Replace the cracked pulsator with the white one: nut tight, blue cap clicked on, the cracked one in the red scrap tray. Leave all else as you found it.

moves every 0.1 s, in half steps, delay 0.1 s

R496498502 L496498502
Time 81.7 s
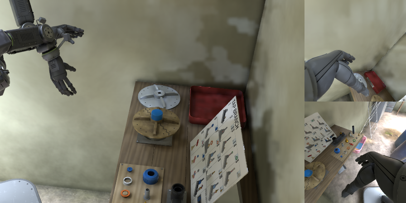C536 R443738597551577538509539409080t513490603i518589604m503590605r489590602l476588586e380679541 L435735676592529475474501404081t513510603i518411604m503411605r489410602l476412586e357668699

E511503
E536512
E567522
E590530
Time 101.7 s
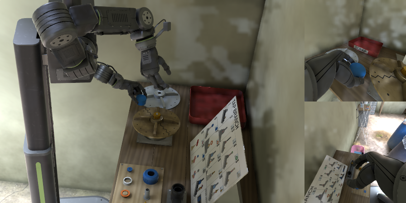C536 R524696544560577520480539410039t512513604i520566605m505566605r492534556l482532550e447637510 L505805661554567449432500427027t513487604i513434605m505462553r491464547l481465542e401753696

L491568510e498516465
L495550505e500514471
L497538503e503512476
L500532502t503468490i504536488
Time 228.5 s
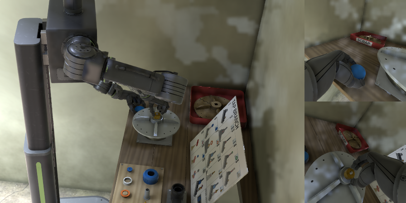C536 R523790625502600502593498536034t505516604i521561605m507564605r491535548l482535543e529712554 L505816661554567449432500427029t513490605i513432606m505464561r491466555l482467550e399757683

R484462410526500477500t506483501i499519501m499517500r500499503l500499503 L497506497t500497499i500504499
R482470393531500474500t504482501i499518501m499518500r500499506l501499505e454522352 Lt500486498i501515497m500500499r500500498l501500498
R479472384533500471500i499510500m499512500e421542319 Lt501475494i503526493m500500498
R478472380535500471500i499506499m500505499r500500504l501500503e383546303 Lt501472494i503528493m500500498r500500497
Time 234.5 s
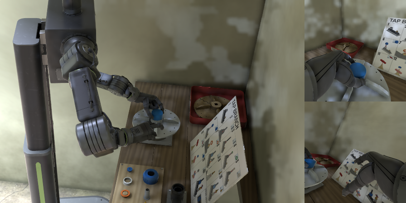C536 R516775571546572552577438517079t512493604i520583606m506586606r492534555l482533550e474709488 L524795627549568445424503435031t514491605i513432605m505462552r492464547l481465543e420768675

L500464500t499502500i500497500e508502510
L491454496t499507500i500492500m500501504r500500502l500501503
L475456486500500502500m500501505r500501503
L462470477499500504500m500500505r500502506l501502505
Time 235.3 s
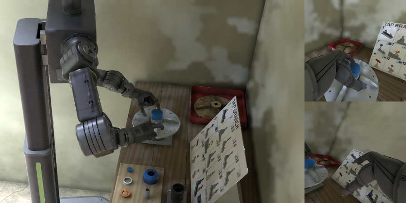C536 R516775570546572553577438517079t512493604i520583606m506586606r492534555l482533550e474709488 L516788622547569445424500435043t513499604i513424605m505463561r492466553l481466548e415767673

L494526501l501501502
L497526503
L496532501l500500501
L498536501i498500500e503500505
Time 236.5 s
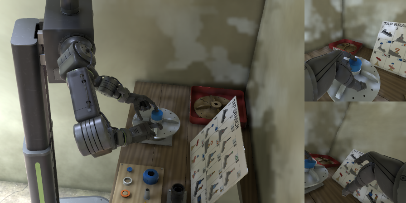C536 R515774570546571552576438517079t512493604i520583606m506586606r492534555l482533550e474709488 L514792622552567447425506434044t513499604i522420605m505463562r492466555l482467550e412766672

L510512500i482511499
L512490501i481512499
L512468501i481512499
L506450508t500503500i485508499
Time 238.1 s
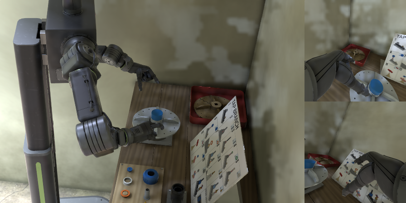C536 R516775571546572552577438517079t512493604i520583606m506586606r492534555l482533550e474709488 L514772647547569445424500435059t512511603i513415605m505463562r492466555l482467550e414760696

hold
hold
hold
hold
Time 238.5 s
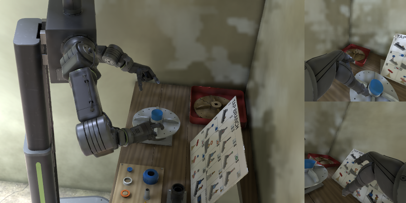C536 R516774571546572552577438517079t512493604i520583606m506586606r492534555l482533550e474709488 L515772647547569445424500435059t512511603i513415605m505463562r492466555l482467550e414760696

hold
hold
hold
L498500501
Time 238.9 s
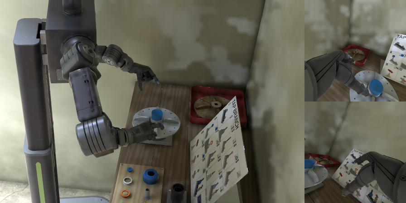C536 R516775571546572552577438517079t512493604i520583606m506586606r492534555l482533550e474709488 L515772647547569445424500435059t512511603i513415605m505463562r492466555l482467550e414760696

hold
hold
hold
hold
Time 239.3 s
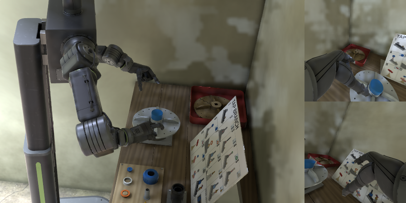C536 R516775571546572552577438517079t512493604i520583606m506586606r492534555l482533550e474709488 L514772647547569445424500435059t512511603i513415605m505463562r492466555l482467550e414760696

hold
hold
hold
hold
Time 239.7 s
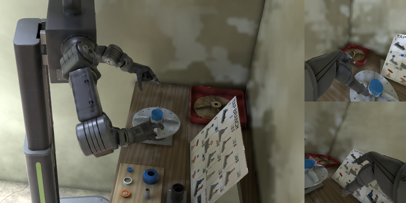C536 R516775571546572552577438517079t512493604i520583606m506586606r492534555l482533550e474709488 L514772647547569445424500435059t512511603i513415605m505463562r492466555l482467550e414760696

hold
hold
hold
hold
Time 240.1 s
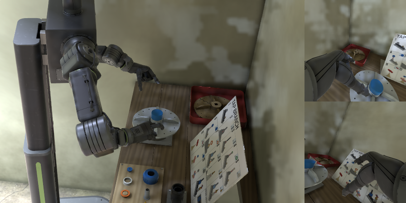C536 R516775571546572552577438517079t512493604i520583606m506586606r492534555l482533550e474709488 L514772647547569445424500435059t512511603i513415605m505463562r492466555l482467550e414760696

hold
hold
hold
hold
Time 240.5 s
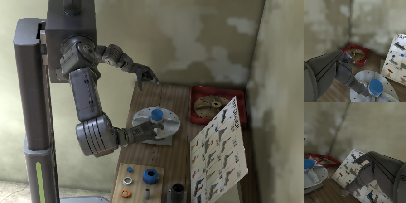C536 R516775571546572552577438517079t512493604i520583606m506586606r492534555l482533550e474709488 L514772647547569445424500435059t512511603i513415605m505463562r492466555l482467550e414760696

hold
hold
hold
hold
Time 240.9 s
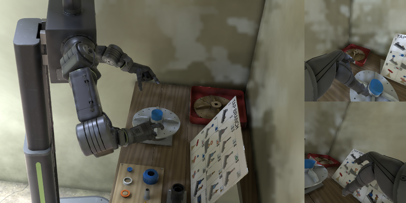C536 R516775571546572552577438517079t512493604i520583606m506586606r492534555l482533550e474709488 L514772647547569445424500435059t512511603i513415605m505463562r492466555l482467550e414760696

hold
hold
hold
hold
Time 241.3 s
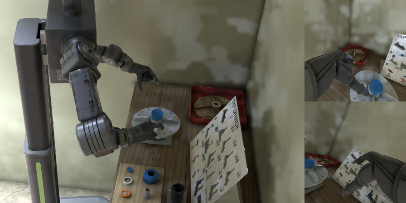C536 R516775571546572552577438517079t512493604i520583606m506586606r492534555l482533550e474709488 L514772647547569445424500435059t512511603i513415605m505463562r492466555l482467550e414760696

hold
hold
hold
hold
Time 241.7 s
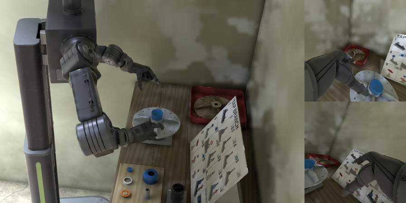C536 R516775571546572552577438517079t512493604i520583606m506586606r492534555l482533550e474709488 L514772647547569445424500435059t512511603i513415605m505463562r492466555l482467550e414760696

hold
hold
hold
hold
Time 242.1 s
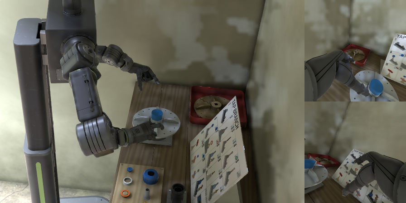C536 R516775571546572552577438517079t512493604i520583606m506586606r492534555l482533550e474709488 L514772647547569445424500435059t512511603i513415605m505463562r492466555l482467550e414760696

done
